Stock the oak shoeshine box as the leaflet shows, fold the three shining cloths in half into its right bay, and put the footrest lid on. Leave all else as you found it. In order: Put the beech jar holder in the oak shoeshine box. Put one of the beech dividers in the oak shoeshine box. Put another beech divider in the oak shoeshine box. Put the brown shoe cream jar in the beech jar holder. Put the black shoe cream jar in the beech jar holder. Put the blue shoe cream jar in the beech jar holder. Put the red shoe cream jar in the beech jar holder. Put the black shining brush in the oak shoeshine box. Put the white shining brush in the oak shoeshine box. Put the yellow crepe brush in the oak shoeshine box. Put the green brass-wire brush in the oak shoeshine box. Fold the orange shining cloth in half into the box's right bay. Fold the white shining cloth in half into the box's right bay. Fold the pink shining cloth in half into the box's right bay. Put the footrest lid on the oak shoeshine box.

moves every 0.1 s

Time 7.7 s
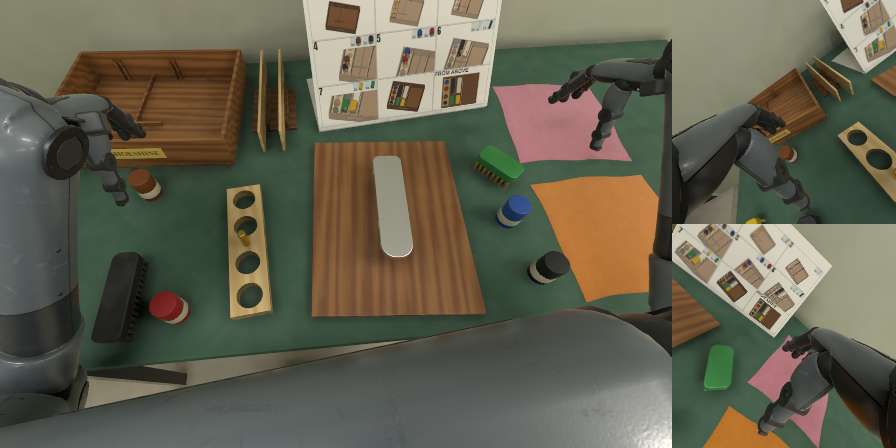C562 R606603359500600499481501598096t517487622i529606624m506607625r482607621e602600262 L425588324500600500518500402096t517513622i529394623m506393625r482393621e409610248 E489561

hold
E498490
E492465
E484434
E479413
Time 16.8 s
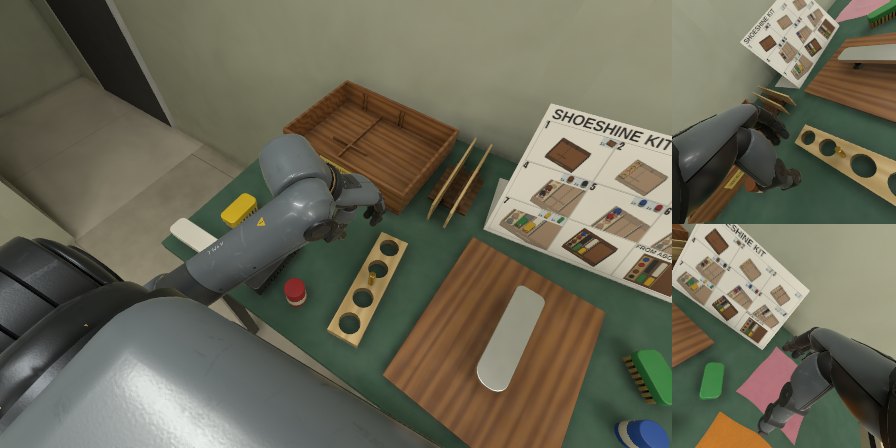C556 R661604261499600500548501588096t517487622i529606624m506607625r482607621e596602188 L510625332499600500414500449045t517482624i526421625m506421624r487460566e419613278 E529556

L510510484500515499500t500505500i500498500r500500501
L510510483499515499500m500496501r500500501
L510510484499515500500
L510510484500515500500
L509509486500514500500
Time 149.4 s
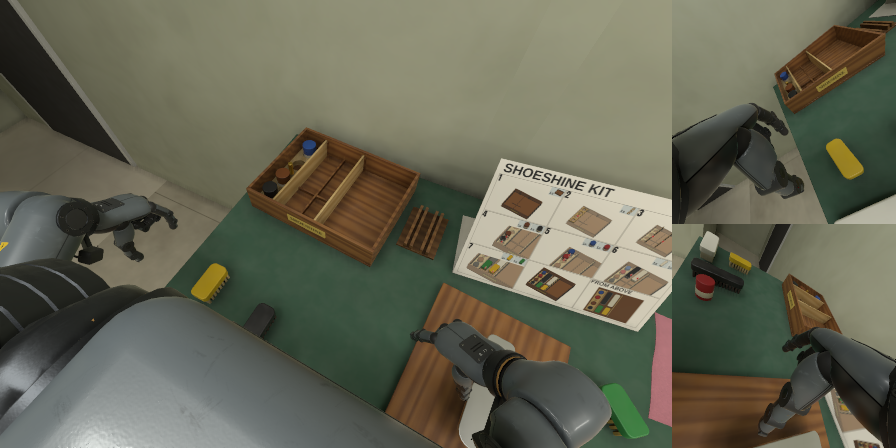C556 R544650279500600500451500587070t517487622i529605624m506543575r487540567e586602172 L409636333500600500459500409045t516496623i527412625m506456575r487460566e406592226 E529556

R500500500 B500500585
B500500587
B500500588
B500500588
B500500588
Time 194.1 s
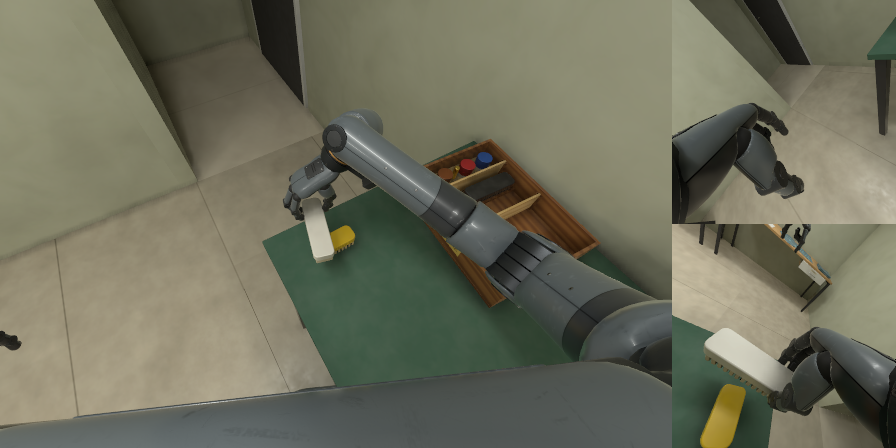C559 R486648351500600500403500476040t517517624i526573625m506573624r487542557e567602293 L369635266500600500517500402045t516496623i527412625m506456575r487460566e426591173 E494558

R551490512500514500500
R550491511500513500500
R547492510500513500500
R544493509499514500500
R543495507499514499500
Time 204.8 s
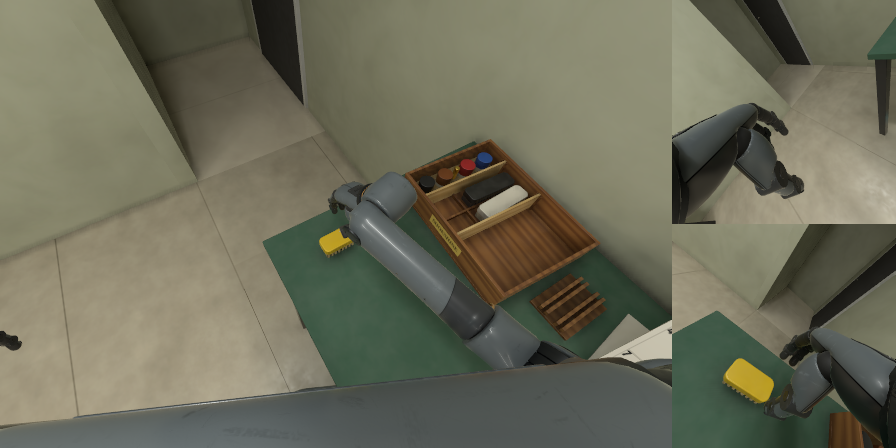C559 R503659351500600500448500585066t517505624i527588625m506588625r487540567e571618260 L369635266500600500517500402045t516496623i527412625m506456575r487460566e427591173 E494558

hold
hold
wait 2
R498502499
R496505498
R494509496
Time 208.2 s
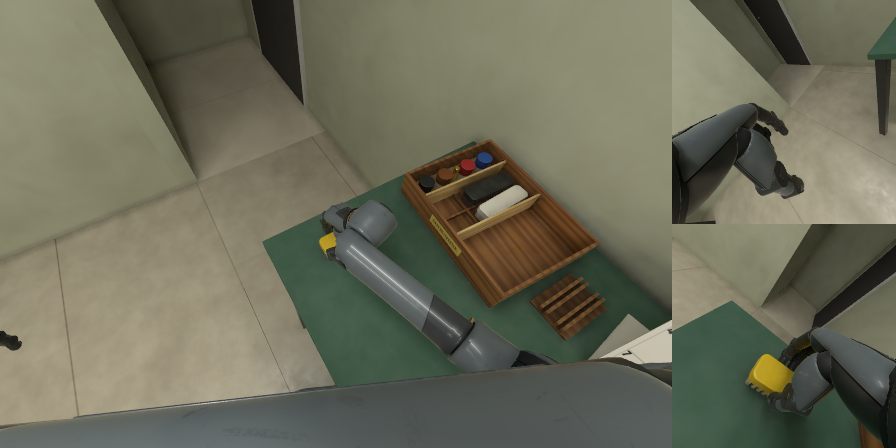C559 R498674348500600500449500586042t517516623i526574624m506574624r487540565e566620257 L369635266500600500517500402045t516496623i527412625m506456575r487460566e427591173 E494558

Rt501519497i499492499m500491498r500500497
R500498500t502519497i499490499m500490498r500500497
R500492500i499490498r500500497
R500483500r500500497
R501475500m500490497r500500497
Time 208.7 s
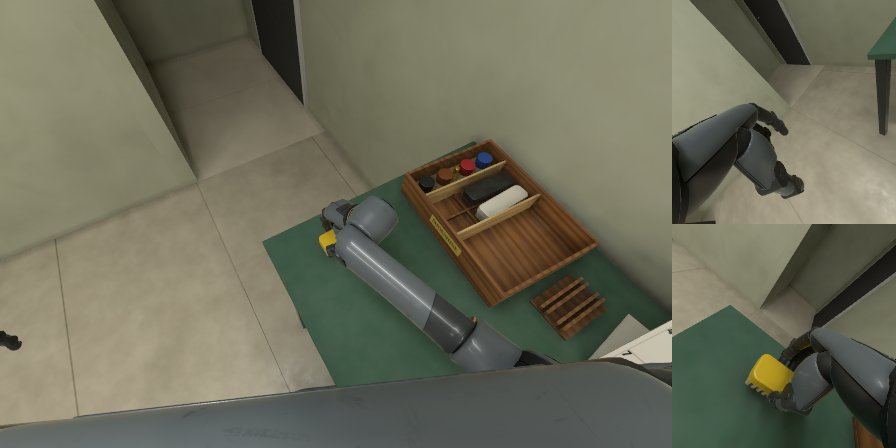C559 R498669348500600500449500586041t517517624i526574625m506574625r487540561e566620257 L369635266500600500517500402045t516496623i527412625m506456575r487460566e427591173 E494558

R503469500
R508470501499501500500r500501497
R514473503498502499500
R524476505497502498500
R533478506496502498500r500501499
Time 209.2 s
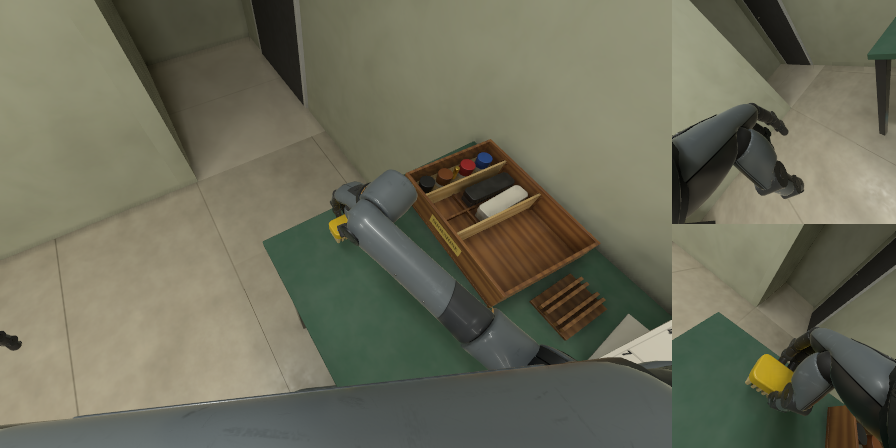C559 R506654349502600497451504587041t517516624i526574625m506574624r487541557e570619259 L369635266500600500517500402045t516496623i527412625m506456575r487460566e427591173 E494558

R541481507496502498500
R546484509496502498500
R548488509496502498500
R546491509496502498500
R544495509496502497500
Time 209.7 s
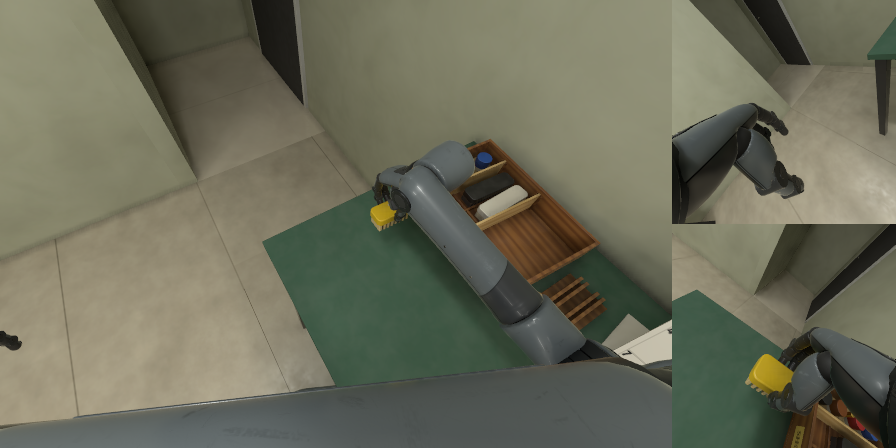C559 R530648353505599490454512588041t517516624i526574625m506574624r487542557e581615260 L369635266500600500517500402045t516496623i527412625m506456575r487460566e426591173 E494558

R541498509495501497500
R540499509495500497500
R540499509495500497500
R541500509495501497500
R541501509495501497500
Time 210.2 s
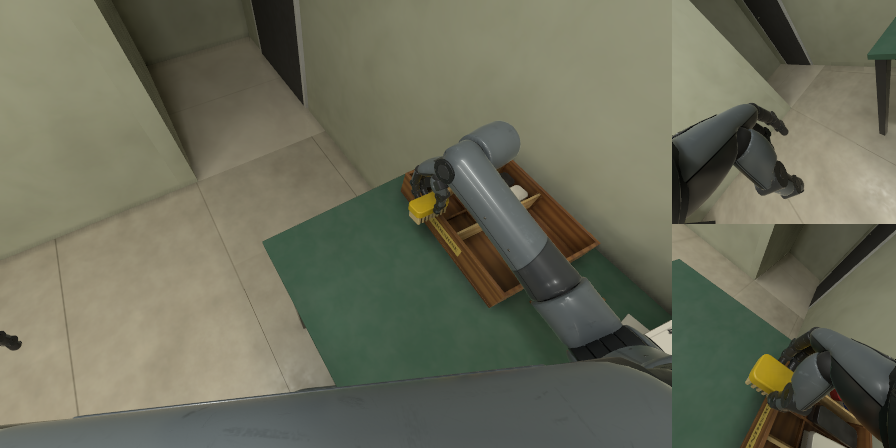C559 R552648358510597480456522587041t517516624i526574625m506574624r487542557e589610264 L369635266500600500517500402045t516496623i527412625m506456575r487460566e426591173 E494558

R541502509494500497500
R541502510495500498500
R538503510496500498500
R534504508496500498500
R527503506497500498500
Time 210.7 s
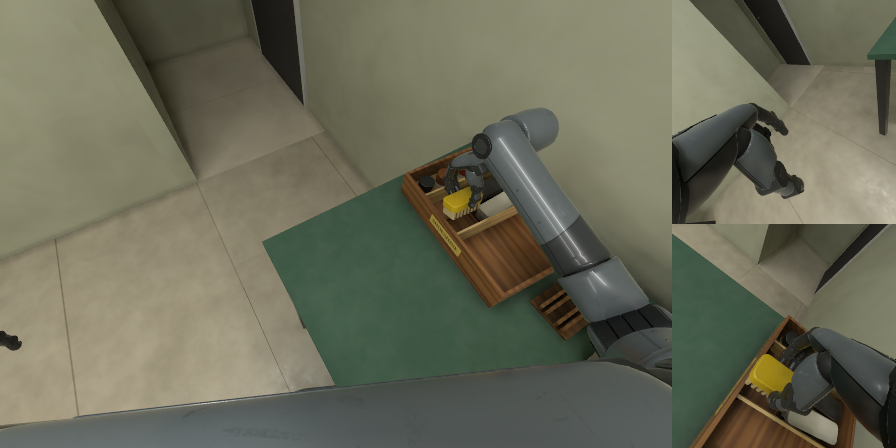C559 R573650362514595471457532584041t517516624i526574625m506574624r487542557e594604269 L369635266500600500517500402045t516496623i527412625m506456575r487460566e426591173 E494558

R518502504498500498500
R510501503
R503500501
hold
hold
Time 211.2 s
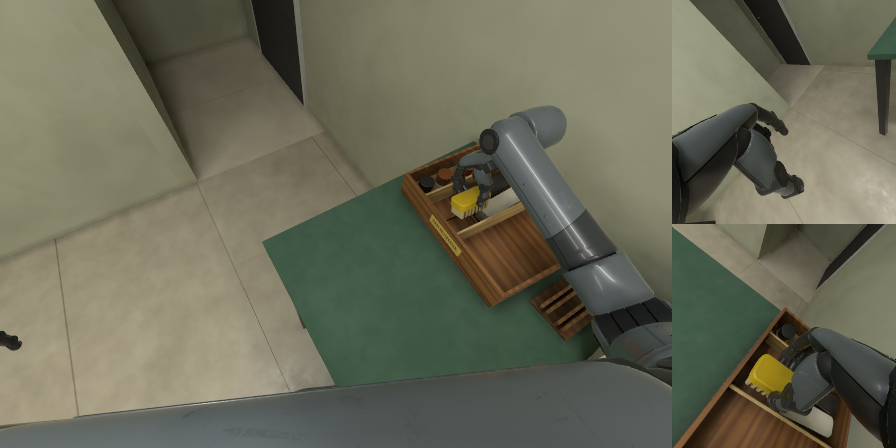C559 R576651363516594470457534584041t517516624i526574625m506574624r487542557e595603271 L369635266500600500517500402045t516496623i527412625m506456575r487460566e427591173 E494558

R499502500499500500500
R499506501
R499510501
R499513501
R499515500500501500500
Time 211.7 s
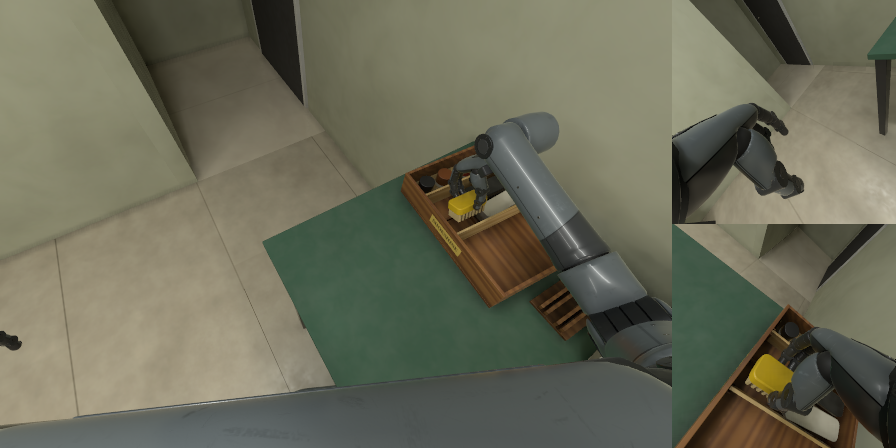C559 R576655363516594469457534584041t517516624i526574625m506574624r487542557e594604271 L369635266500600500517500402045t516496623i527412625m506456575r487460566e427591173 E494558

R500516500
R500517500
R500517500
R500517500
R500516500
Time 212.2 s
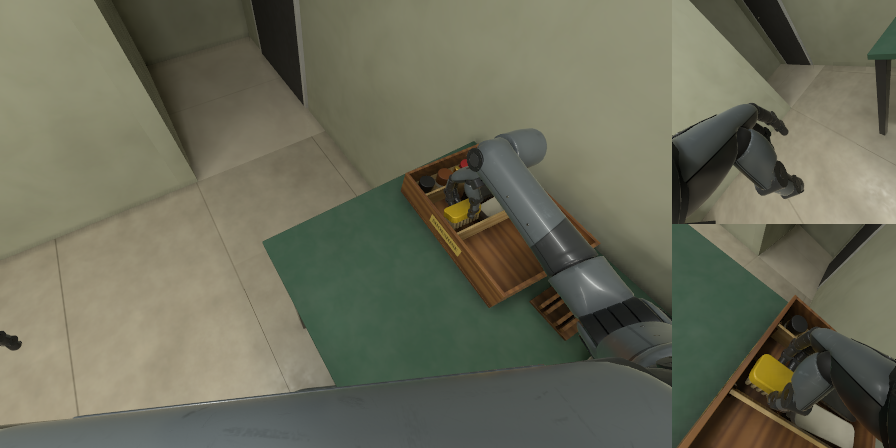C559 R576665363515594469458535584041t517516624i526574625m506574624r487542557e592605271 L369635266500600500517500402045t516496623i527412625m506456575r487460566e426591173 E494558

R500515500
R500514500
R500510500
R500507500
hold
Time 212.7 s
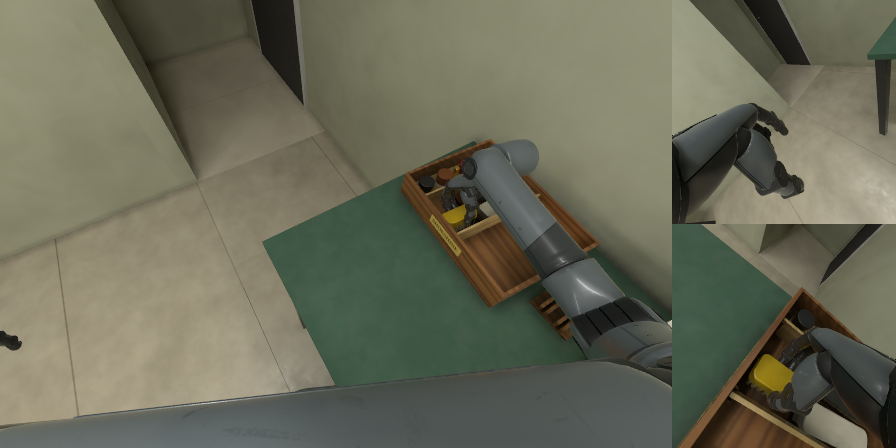C559 R576671364515594469458534584041t517516624i526574625m506574624r487542557e590606272 L369635266500600500517500402045t516496623i527412625m506456575r487460566e426591173 E494558

hold
hold
R501501499
R501502498
R501503498
R501502499
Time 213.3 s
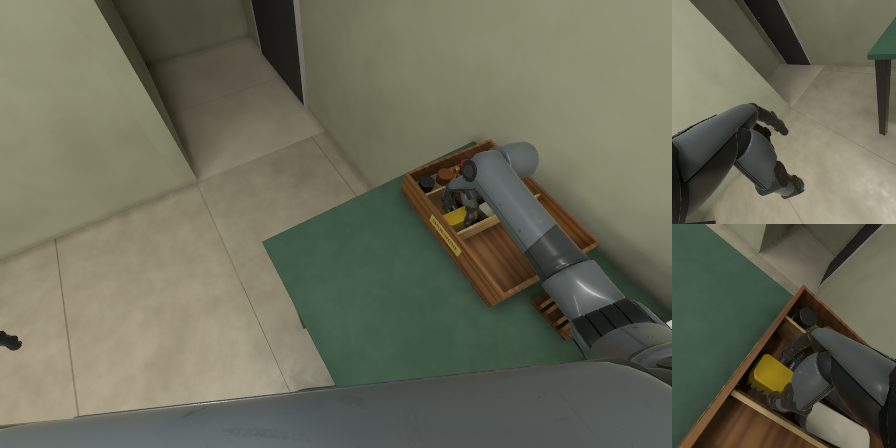C559 R576672363515594469458534584041t517516624i526574625m506574624r487542557e590606271 L369635266500600500517500402045t516496623i527412625m506456575r487460566e426591173 E494558

hold
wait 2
Rt501510499i500496500m500495499
Rt500499500i500499500m500499500
Ri500501500m500501500
Rt500499500i500501500m500502500
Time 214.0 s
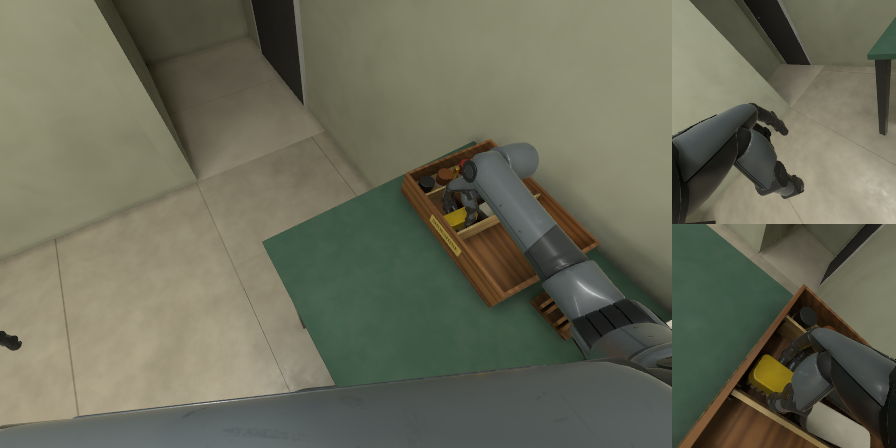C559 R576672363515594469458534584044t517514624i526574625m506574625r487542557e590606271 L369635266500600500517500402045t516496623i527412625m506456575r487460566e426591173 E494558

Rt500499500i500503500m500503500
Rt500498500i500503500m500503500
Rt500496500i500504500m500503500
Rt500497500
hold
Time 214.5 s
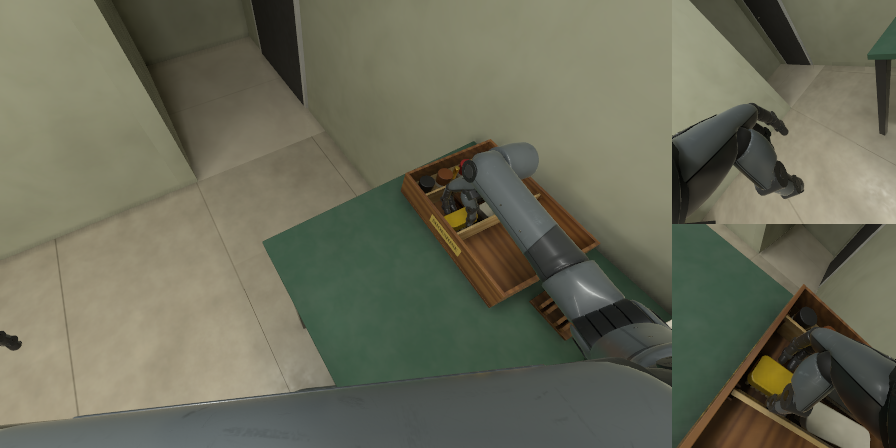C559 R576672363515594469458534584051t517511624i526579625m506579625r487542557e590606271 L369635266500600500517500402045t516496623i527412625m506456575r487460566e426591173 E494558

hold
hold
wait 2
R500498499
R500496500
R500493500
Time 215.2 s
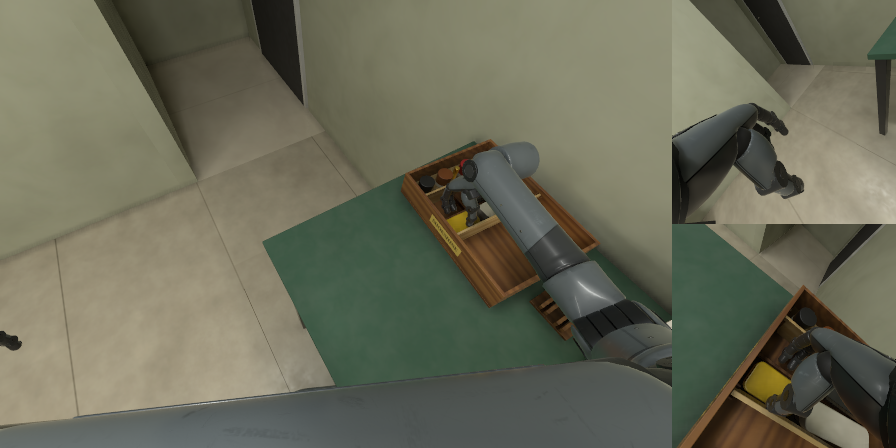C559 R576671363515594469458534584052t517511624i527580625m506579625r487542557e590606271 L369635266500600500517500402045t516496623i527412625m506456575r487460566e427591173 E494558

R500490500
R500487499t500501500i500501500m500501500r500499504
R500482500499500500500t500502500r500498506
R499478500m500501500r500499508
R499474501
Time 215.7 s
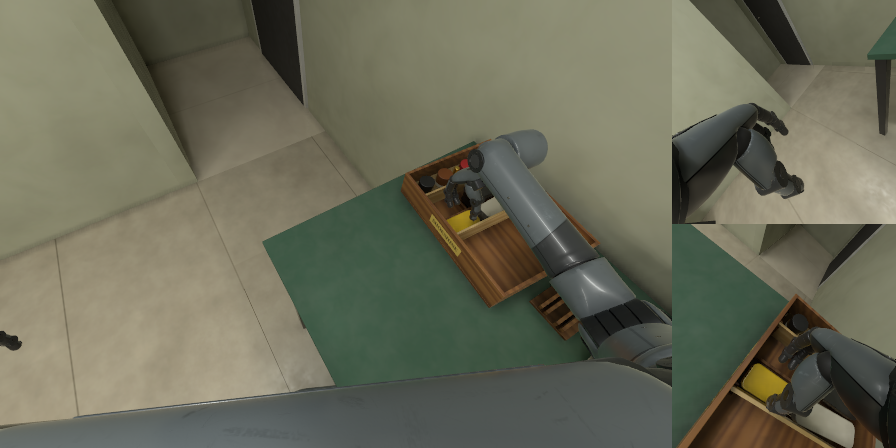C559 R576663363515594469458535584052t517512624i527580625m506580625r487540563e592605271 L369635266500600500517500402045t516496623i527412625m506456575r487460566e426591173 E494558

R500470500r500500504
R500474500
hold
R500498500
hold
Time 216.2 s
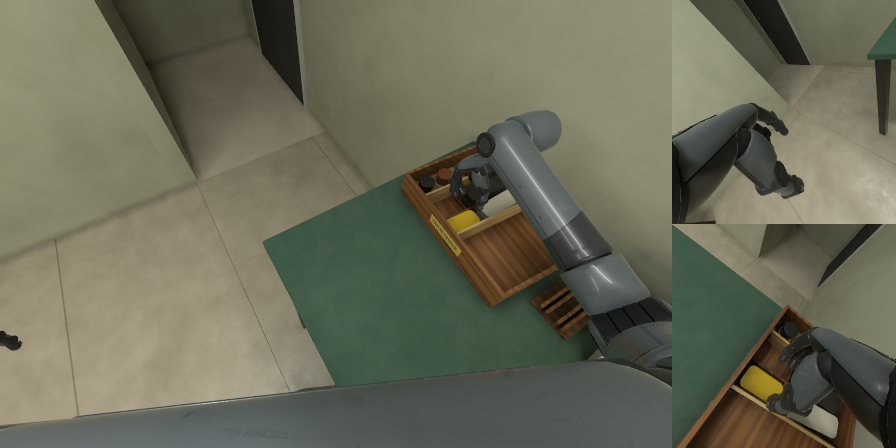C559 R576653363515594469458535584051t517512624i527580625m506580625r487540566e594603271 L369635266500600500517500402045t516496623i527412625m506456575r487460566e426591173 E494558

hold
R503496495502499501500
R505491489504497502500
R509486482506496504500
R512483477508495505500
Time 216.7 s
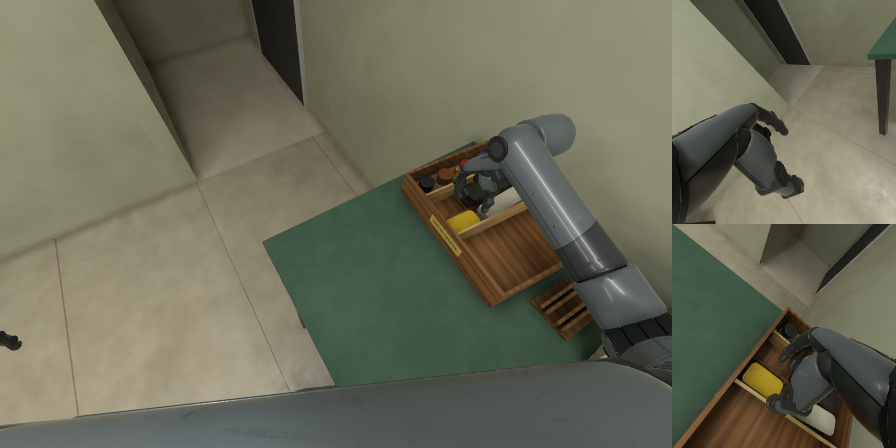C559 R578650359513596474454529584051t517512624i527580625m506580625r487540566e598604264 L369635266500600500517500402045t516496623i527412625m506456575r487460566e427591173 E494558

R515481472509494506500e512502459
R517480468510493507500
R518481466510493507500
R519483466510494506500
R519485466508493506500
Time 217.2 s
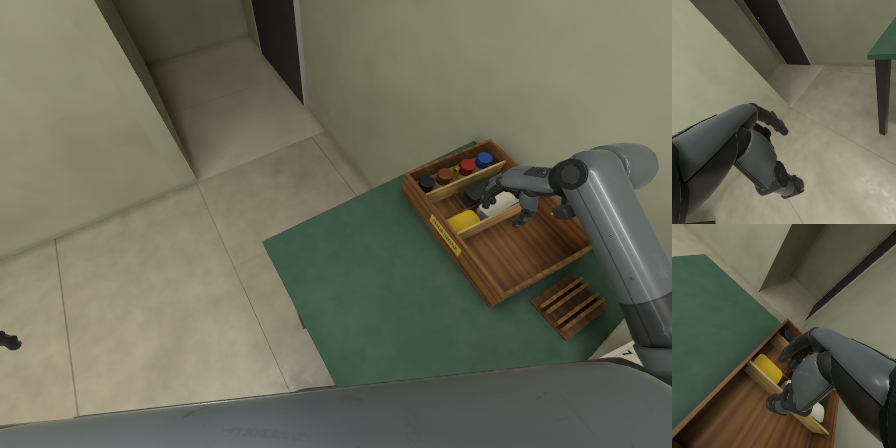C559 R587640343504600494442507581051t517512624i527580625m506580625r487540566e603603240 L369635266500600500517500402045t516496623i527412625m506456575r487460566e426591173 E494558

R519487465506492505500
R519488464503492503500
R520489463500492501500
R521490462499492500500
R521491462499492500500
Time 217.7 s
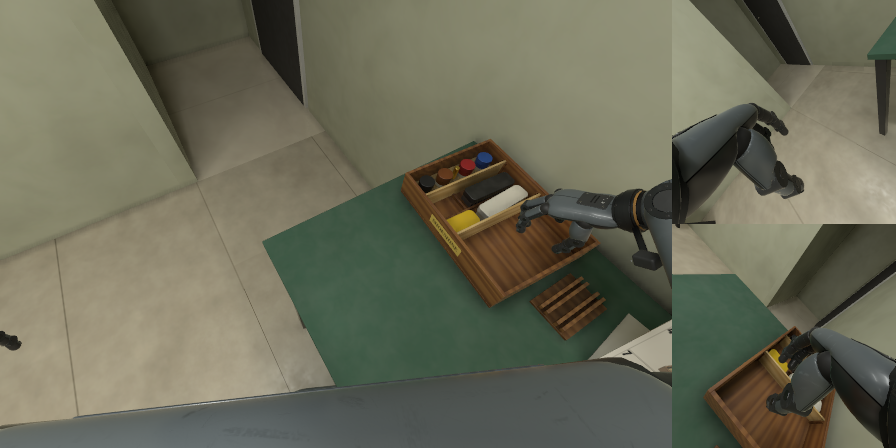C559 R598633323500600501431500572051t517512624i527580625m506580625r487540566e604598222 L369635266500600500517500402045t516496623i527412625m506456575r487460566e426591173 E494558

R520492464499492501500
R518494467499493501500
R515496474499494500500
R511498481499496500500
R506499490
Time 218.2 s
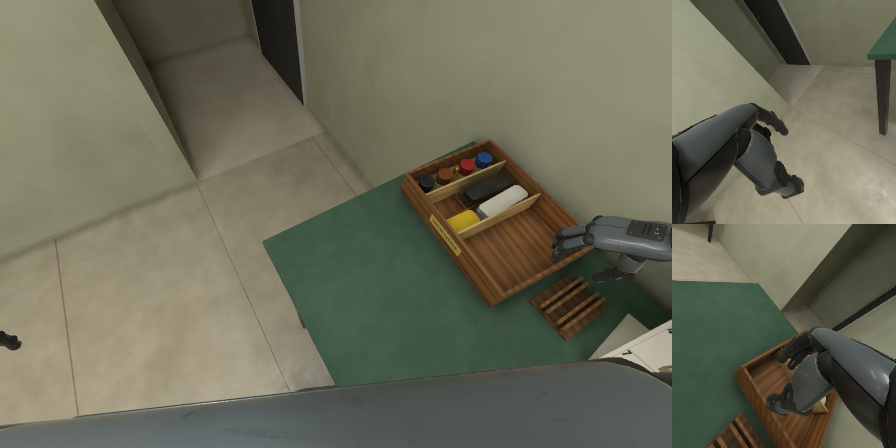C559 R606630308500600501423500564051t517512624i527580625m506580625r487540566e603593211 L369635266500600500517500402045t516496623i527412625m506456575r487460566e426591173 E494558

hold
hold
hold
B500500499
B500500494
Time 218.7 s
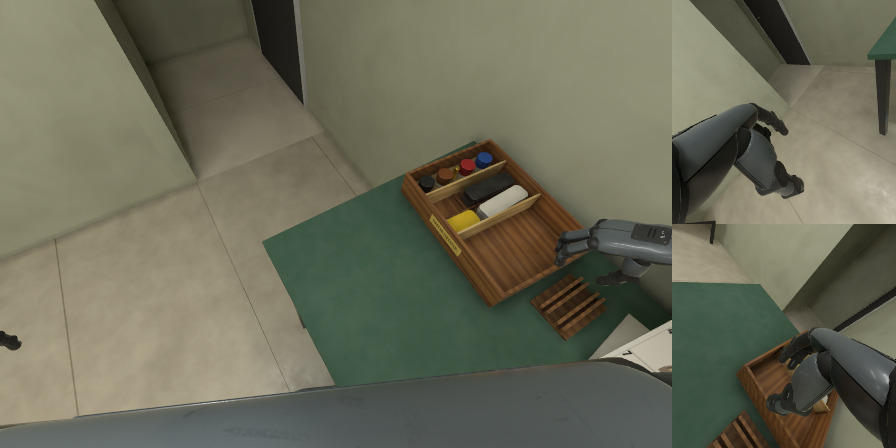C559 R607630307500600500423500563051t517512624i527580625m506580625r487540566e603593211 L369635266500600500517500402045t516496623i527412625m506456575r487460566e426591173 E494558

B500500488
B500500480
B500500474
R501500499 L500500501 B500500468
B500500463
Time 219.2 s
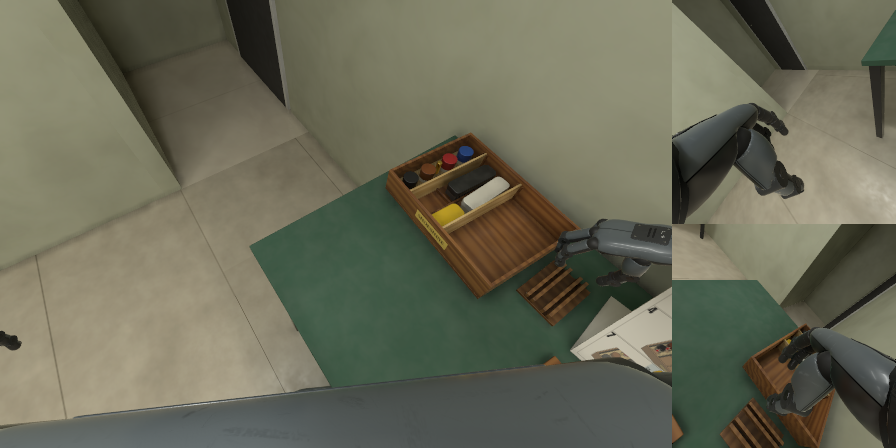C559 R607630307500600500423500563051t517512624i527580625m506580625r487540566e603593211 L369635266500600500517500402045t516496623i527412625m506456575r487460566e426591173 E494558

B500500457
B500500452
L501500500 B500500446
B500500442
B500500437
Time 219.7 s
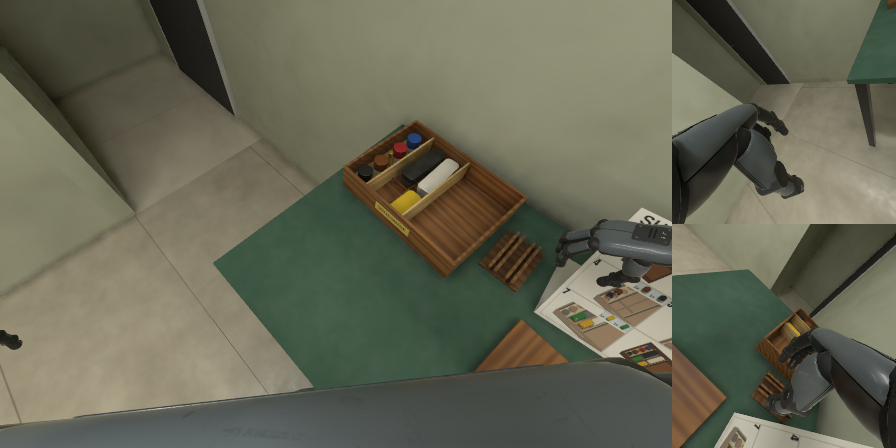C559 R607630307500600500423500563051t517512624i527580625m506580625r487540566e603593211 L369635266500600500517500402045t516496623i527412625m506456575r487460566e426591173 E494558

L500500501 B500500433
R500500499 B500500429
B500500425
B500500422
B500500419
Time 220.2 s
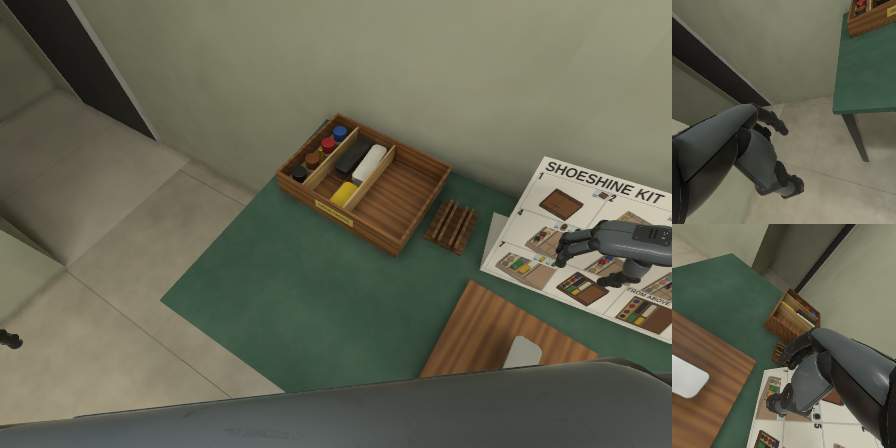C559 R607630306500600500423500563051t517512624i527580625m506580625r487540566e603593211 L369635267500600500517500402045t516496623i527412625m506456575r487460566e426592174 E494558

B500500417
R501500500 B500500415
B500500414
R500500500 B500500413
B500500413
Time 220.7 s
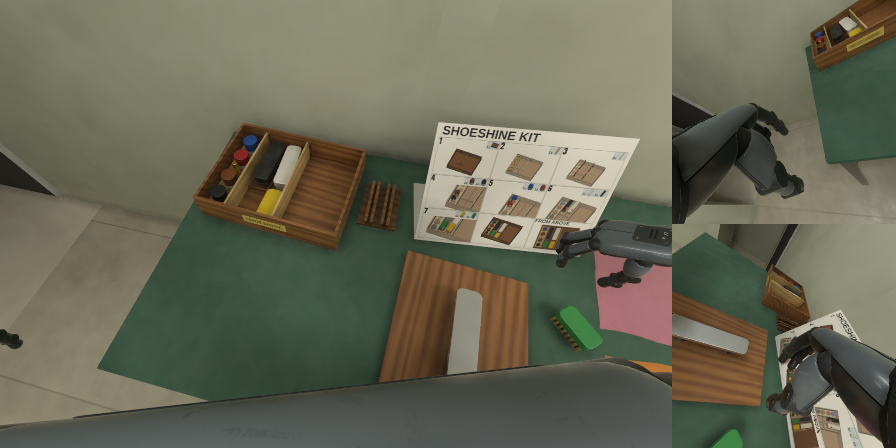C559 R607630306500600500423500563051t517512624i527580625m506580625r487540566e603593211 L369635267500600500517500402045t516496623i527412625m506456575r487460566e426592174 E494558

B500500413
B500500413
B500500414
B500500415
B500500418
